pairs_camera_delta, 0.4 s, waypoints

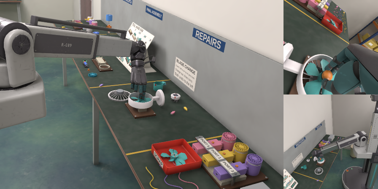R -3 3 1416, -6 89 44, 15 45 -88, 16, tips 15 29 123, 24 60 122, 6 60 122, -8 29 65, -16 31 57. Base. Camera 712, 7 -90 -44

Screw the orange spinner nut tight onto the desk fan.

position x=-1 y=+0 z=-1 rotation rx=-2.2 ry=+24.2 rz=+12.7 grip=-15 thumb thumb_x=+2 thumb_y=+15 thumb_z=-5 index index_x=-1 index_y=-8 index_z=-2 middle middle_x=+0 middle_y=-7 middle_z=-3 ring ring_x=+0 ring_y=+0 ring_z=-2 little little_x=+1 little_y=+0 little_z=+1 | base forward=+0 left=+0 turn_left=+0.0
